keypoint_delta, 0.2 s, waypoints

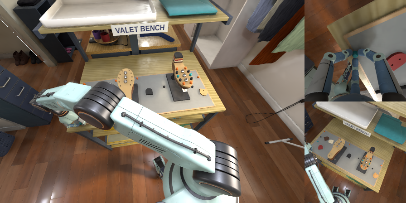R -441 636 253, 0 100 1, 70 -1 71, 18, tips 0 -17 147, 14 8 147, -15 9 147. Base. Camera 661, 0 84 54, 100 0 0

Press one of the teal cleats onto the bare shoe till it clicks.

R500500500512501513487501488t500506500i495497500m505497500 B500500500
